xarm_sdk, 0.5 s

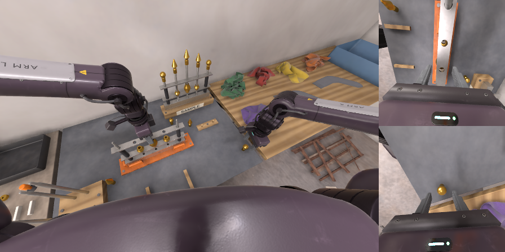R 373 -342 930, 0 0 -100, 100 5 0, 52. L 407 135 1043, 0 -1 -100, 95 31 -1, 52. Base. Camera 126 -9 1519, 55 -6 -83, -11 -99 0
right.set_servo_cartesian([372.8, -341.8, 929.6, 179.8, -0.1, 93.0])
right.set_gripper_position(403)
left.set_servo_cartesian([407.3, 134.6, 1042.7, -179.6, 0.5, 107.9])
left.set_gripper_position(401)
base.move(0.0, 0.0, 0.0)

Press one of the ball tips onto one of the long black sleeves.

right.set_servo_cartesian([372.9, -341.8, 929.8, 179.8, -0.1, 93.0])
left.set_servo_cartesian([476.2, 104.3, 1062.1, -179.7, 0.6, 107.9])
base.move(0.0, -0.1, 0.0)
